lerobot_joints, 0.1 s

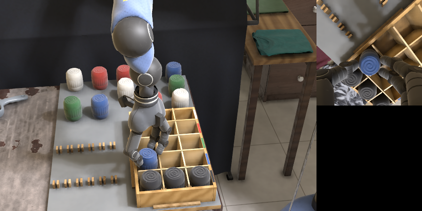R joints 66 67 -95 105 -66 -17 -52, 602 -487 116, 0 -1 -100, -100 4 0, 46, tips 0 -35 176, 15 34 178, -15 33 178. Torso joints 905. Camera 1306 68 972, -64 -47 -61, -59 81 -1
{"j1.pos": 66.0, "j2.pos": 66.6, "j3.pos": -94.9, "j4.pos": 105.2, "j5.pos": -66.1, "j6.pos": -16.8, "j7.pos": -51.8, "grip.pos": 30, "thumb_x.pos": 0.0, "thumb_y.pos": -34.9, "thumb_z.pos": 176.1, "index_x.pos": 15.2, "index_y.pos": 33.6, "index_z.pos": 177.6, "middle_x.pos": -15.2, "middle_y.pos": 33.0, "middle_z.pos": 177.7, "t1.pos": 904.6}

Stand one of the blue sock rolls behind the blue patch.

{"j1.pos": 65.2, "j2.pos": 66.5, "j3.pos": -95.0, "j4.pos": 104.8, "j5.pos": -65.0, "j6.pos": -17.3, "j7.pos": -52.3, "grip.pos": 20, "thumb_x.pos": 0.0, "thumb_y.pos": -32.9, "thumb_z.pos": 176.1, "index_x.pos": 15.2, "index_y.pos": 31.3, "index_z.pos": 177.1, "middle_x.pos": -15.2, "middle_y.pos": 31.4, "middle_z.pos": 177.8, "t1.pos": 904.7}
